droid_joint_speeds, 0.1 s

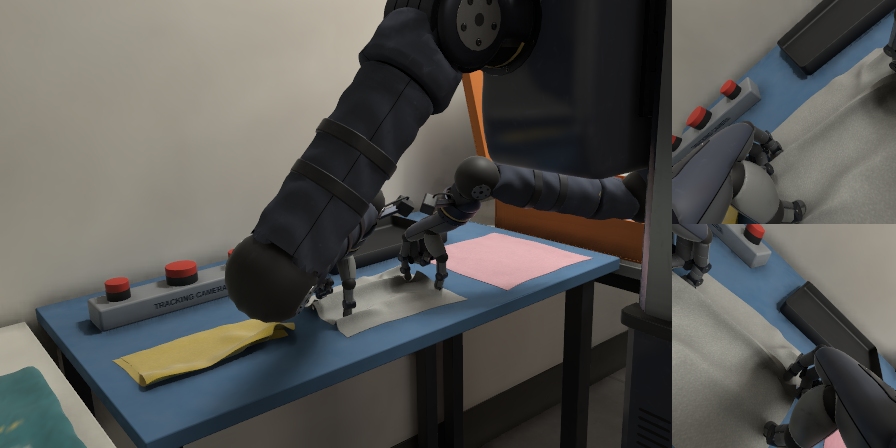R joints 16 19 -63 115 -7 -83 56, 390 -1 15, 1 1 -100, 98 18 1, 36, tips 15 13 124, 15 84 125, 6 44 74, -10 40 66, -22 39 59. L joints 2 44 -43 126 1 -74 61, 388 192 15, 0 0 -100, -100 -6 0, 36, tips 15 -10 125, 15 -79 125, 6 -43 74, -10 -40 66, -22 -39 60. Torso joints 753. Base. Camera -506 734 441, 82 -51 -26, -54 -84 -6

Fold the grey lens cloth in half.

[0.01, -0.01, 0.00, -0.02, 0.01, 0.00, -0.01, 0.83, 0.010, 0.135, -0.026, 0.009, -0.133, -0.016, 0.003, -0.001, -0.019, 0.001, -0.005, -0.012, 0.007, -0.005, -0.015, 0.01, 0.00, 0.00, -0.02, 0.02, 0.01, -0.01, 0.64, 0.000, -0.025, -0.003, 0.003, 0.067, 0.000, 0.000, 0.000, 0.000, 0.000, 0.000, 0.000, 0.000, 0.000, 0.000, 0.000, 0.000, 0.000, 0.00]
